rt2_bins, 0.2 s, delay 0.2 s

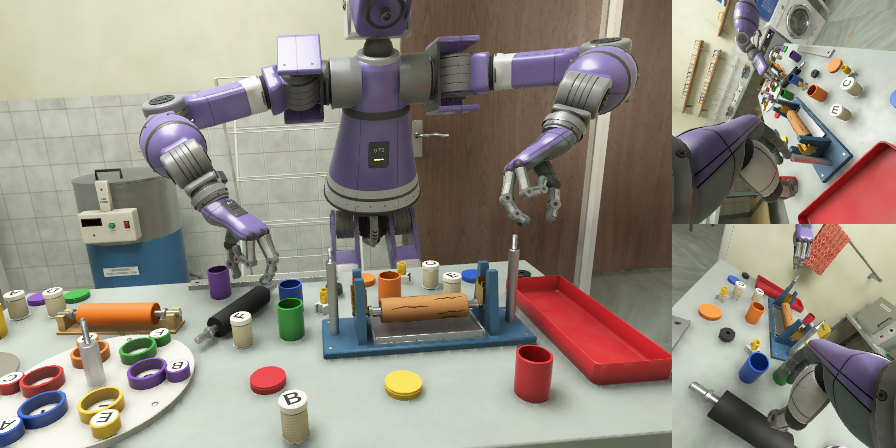R 444 -292 895, 4 -2 -100, 46 89 0, 47, tips 15 16 124, 24 78 126, 6 78 125, -10 40 66. L 513 185 989, 44 2 -90, 0 100 2, 31, tips 15 -24 124, 24 -69 126, 7 -69 125, -10 -40 66. Base. Camera 1190 -167 1190, -96 4 -28, 6 100 -5

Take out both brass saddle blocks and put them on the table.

0 139 152 145 121 111 148 128 128 128 128 128 128 128 128 128 128 128 128 128 131 110 128 128 128 128 173 128 128 128 128 128 128 128 128 128 128 128 128 128 128 128
